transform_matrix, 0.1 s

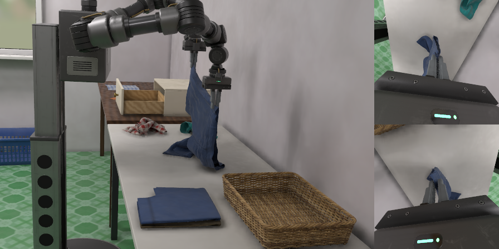R 578 -156 315, 0 0 -100, -99 -10 0, 9. L 533 271 430, -1 0 -100, 99 15 -1, 3. Base. Camera 246 -1867 666, 12 96 -24, 99 -11 6
right matrix: 0.102 -0.995 0.001 0.578 -0.995 -0.102 0.002 -0.156 -0.002 -0.001 -1.000 0.315; gripper: 0.009
left matrix: -0.145 0.989 -0.006 0.533 0.989 0.145 -0.002 0.271 -0.001 -0.006 -1.000 0.430; gripper: 0.003
base: 0.000 0.000 0.000

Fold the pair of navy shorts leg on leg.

right matrix: 0.102 -0.995 0.001 0.580 -0.995 -0.102 0.000 -0.156 0.000 -0.001 -1.000 0.318; gripper: 0.007
left matrix: -0.145 0.989 0.004 0.535 0.989 0.145 0.005 0.272 0.005 0.005 -1.000 0.433; gripper: 0.004
